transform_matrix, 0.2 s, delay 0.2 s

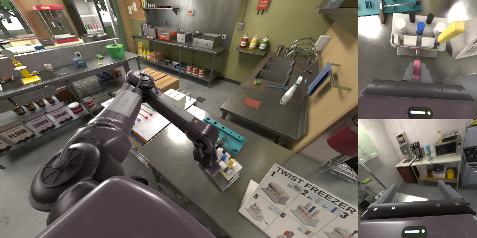R 110 -656 594, 49 -83 -26, -87 -43 -24, 110. L 416 105 177, 34 -10 -93, -28 -96 0, 19. Base. Head 40 44. Camera 117 52 758, 55 47 -69, 65 -76 0
right matrix: -0.084 -0.869 0.488 0.110 -0.342 -0.435 -0.833 -0.656 0.936 -0.237 -0.261 0.594; gripper: 0.110
left matrix: 0.898 -0.277 0.342 0.416 -0.259 -0.961 -0.099 0.105 0.356 0.000 -0.935 0.177; gripper: 0.019
base: 0.000 0.000 0.000
head: 0.702 0.765

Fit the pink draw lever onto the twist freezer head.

right matrix: -0.083 -0.869 0.488 0.111 -0.343 -0.435 -0.833 -0.656 0.936 -0.237 -0.261 0.594
left matrix: 0.859 -0.278 0.430 0.422 -0.247 -0.961 -0.127 0.103 0.449 0.003 -0.894 0.183; gripper: 0.018
head: 0.700 0.765
